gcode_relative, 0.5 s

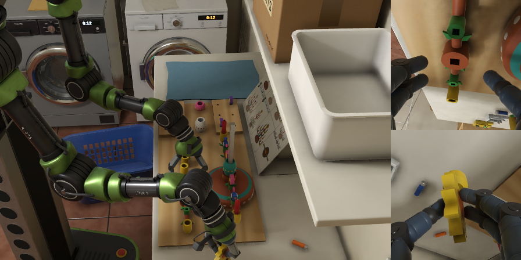R 653 -298 172, 9 13 -99, -82 58 0, 11, tips 0 -15 145, 12 12 146, -12 14 146. L 493 15 85, 2 -47 -88, 98 19 -8, 63, tips 0 41 146, 12 -39 146, -12 -39 146. Base. Camera 707 -1022 1233, -13 74 -66, 99 17 0

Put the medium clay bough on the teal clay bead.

T1 G91 G1 X0.0 Y0.0 Z0.0 A0.0 B0.0 C0.0 S0.0
T2 G91 G1 X1.2 Y-24.8 Z-44.8 A0.0 B0.0 C0.0 S46.9
T2 M100 (thumb) 0.0 -6.1 -0.5
T2 M100 (index) 0.0 5.6 0.0
T2 M100 (middle) 0.0 5.6 0.0
